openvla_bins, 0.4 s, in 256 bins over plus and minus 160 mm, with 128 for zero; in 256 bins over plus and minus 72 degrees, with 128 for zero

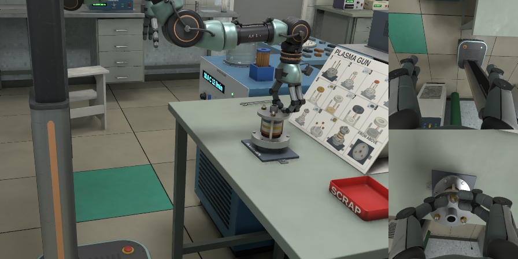R 264 -55 1329, -5 93 38, 49 35 -80, 15, tips 0 -17 129, 12 15 131, -12 16 131. L -163 -343 1725, -5 93 37, 30 37 -88, 126, tips 0 75 145, 12 -74 147, -12 -74 147. Base. Camera 554, 4 -93 -37

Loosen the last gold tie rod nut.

128 130 129 126 162 142 32 128 128 128 128 128 128 128 128 128 128 128 128 128 128 128 255 128 128 128 128 128 128 128 128 128 128 128 128
